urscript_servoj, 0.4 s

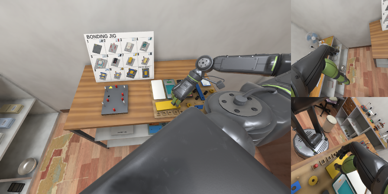R joints 71 109 -98 124 121 -60 -92, 206 -364 85, 0 0 -100, 0 100 0, 21, tips 15 29 124, 24 65 125, 6 65 125, -10 40 66, -21 39 59. L joints 126 70 -74 100 92 -105 31, 401 368 478, 0 0 -100, -100 0 0, 96, tips 15 12 123, 21 -106 124, 4 -106 125, -13 -107 122, -28 -104 102. Torso joints 423. Base. Head -37 56. Camera 77 -43 580, 45 -33 -83, -60 -80 0
servoj([1.2391, 1.8958, -1.7034, 2.1632, 2.1175, -1.0542, -1.6142]) # right
rq_move(198) # right
set_thumb([0.015, 0.029, 0.124]) # right
set_index([0.024, 0.065, 0.125]) # right
set_middle([0.006, 0.065, 0.125]) # right
set_ring([-0.010, 0.040, 0.066]) # right
set_little([-0.021, 0.039, 0.059]) # right
servoj([2.1927, 1.2186, -1.2858, 1.7488, 1.6114, -1.8331, 0.5349]) # left
rq_move(0) # left
set_thumb([0.015, 0.012, 0.123]) # left
set_index([0.021, -0.106, 0.124]) # left
set_middle([0.004, -0.106, 0.125]) # left
set_ring([-0.013, -0.107, 0.122]) # left
set_little([-0.028, -0.104, 0.102]) # left
set_torso([0.423])
set_base([0.000, 0.000, 0.0000])
set_head([-0.6375, 0.9814])

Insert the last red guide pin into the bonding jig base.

servoj([1.2110, 2.0410, -1.7847, 2.1158, 2.1542, -1.0944, -1.8456]) # right
rq_move(199) # right
set_ring([-0.010, 0.041, 0.065]) # right
set_base([0.000, 0.000, -0.0003])
